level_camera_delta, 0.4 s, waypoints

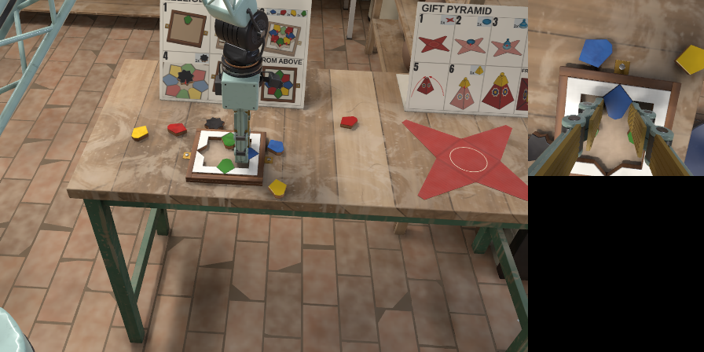R -33 870 978, 0 100 0, -5 0 -100, 41. Base. Camera 909, 2 70 71, 100 -3 0

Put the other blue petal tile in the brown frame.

R500494500500501500515 B500500500
